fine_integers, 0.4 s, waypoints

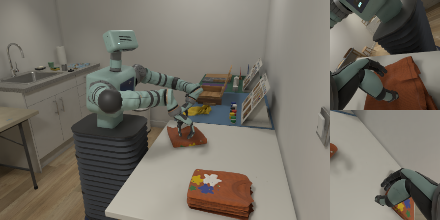R 487 -211 166, -9 0 -100, 100 1 -9, 24, tips 13 21 105, 18 58 105, 3 58 105. L 399 137 87, 0 0 -100, 58 81 0, 52, tips 13 -7 105, 18 -72 105, 3 -72 105. Base. Camera 707 -1239 690, -27 90 -35, 96 28 -3
48712,-21060,16607,-21647,-21855,933,2411,1287,2104,10469,1754,5779,10518,321,5771,10524,39927,13701,8675,9627,29861,24,5226,1289,-729,10474,1777,-7197,10531,347,-7233,10534,0,0,0

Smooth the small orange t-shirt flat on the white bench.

48611,-21024,16650,-21647,-21856,934,2367,1305,2123,10504,1752,5732,10566,323,5745,10578,39262,14549,8675,12999,28653,50,5264,1302,-694,10474,1771,-7226,10540,348,-7230,10486,32,-77,10
